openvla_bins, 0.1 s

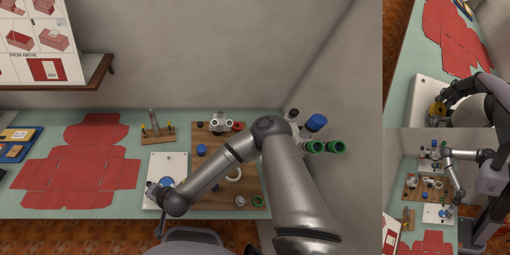R -125 266 595, 0 59 81, -82 -46 34, 15, tips 12 25 104, 21 52 105, 5 53 105, -8 34 53. Base. Camera 684, 0 -59 -81

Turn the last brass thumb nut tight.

128 128 128 128 152 161 1 128 128 128 128 128 128 128 128 128 128 128 127 128 128 128
